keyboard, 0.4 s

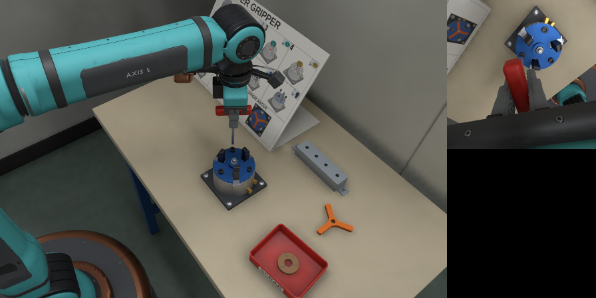R 24 643 590, 0 100 0, 2 0 -100, 17. Camera 840, 0 79 62, 100 0 0

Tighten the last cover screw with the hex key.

> f4 s1 x17
